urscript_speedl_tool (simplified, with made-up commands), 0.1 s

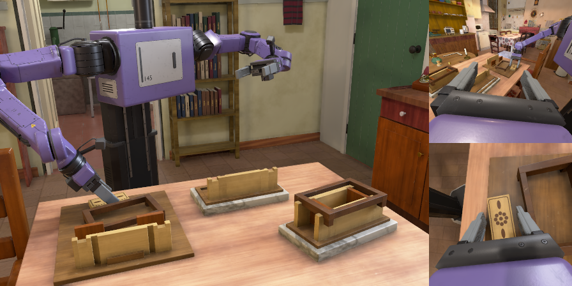R -303 471 971, 51 81 29, 48 0 -87, 66. L 118 199 1309, -59 7 -81, -79 16 59, 94. Base. Camera 1311, -1 32 95, 100 3 0

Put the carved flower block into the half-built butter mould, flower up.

right: speedl(in_tool([-0.002, 0.001, 0.005, 0.00, 0.00, 0.00]), a=5)
right: rq_move(76)
left: speedl(in_tool([0.000, 0.000, 0.000, 0.00, 0.00, 0.00]), a=5)
left: rq_move(0)
set_base([0.000, 0.000, 0.00])
